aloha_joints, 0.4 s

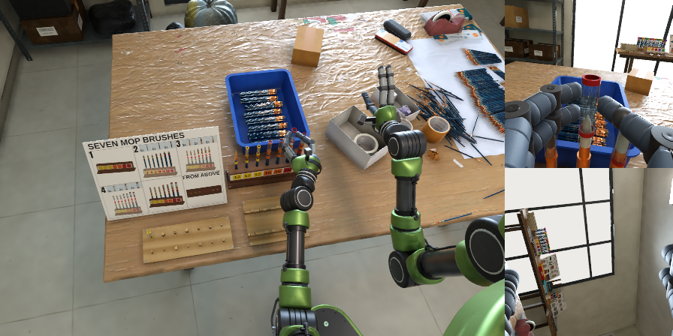R joints 25 5 131 0 -70 0, 598 -462 1159, 88 -41 26, -23 11 97, 126, tips 0 -75 146, 12 74 147, -12 74 147. L joints -38 18 83 61 -24 31, 657 -226 1002, 94 -33 -2, -33 -94 -1, 13, tips 0 16 145, 12 -14 147, -12 -14 147. Torso joints 583. Base. Camera 195 296 1912, 41 -32 -85, -57 -82 3
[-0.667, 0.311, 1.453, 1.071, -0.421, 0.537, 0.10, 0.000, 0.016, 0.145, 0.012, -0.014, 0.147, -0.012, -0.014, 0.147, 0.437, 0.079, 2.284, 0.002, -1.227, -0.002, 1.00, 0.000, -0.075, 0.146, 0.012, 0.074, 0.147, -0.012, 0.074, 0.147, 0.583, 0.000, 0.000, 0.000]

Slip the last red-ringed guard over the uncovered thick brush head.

[-0.667, 0.305, 1.371, 1.257, -0.387, 0.335, 0.00, 0.000, 0.009, 0.143, 0.012, -0.009, 0.145, -0.012, -0.009, 0.145, 0.437, 0.079, 2.284, 0.002, -1.226, -0.002, 1.00, 0.000, -0.075, 0.146, 0.012, 0.074, 0.147, -0.012, 0.074, 0.147, 0.583, 0.000, 0.000, 0.000]
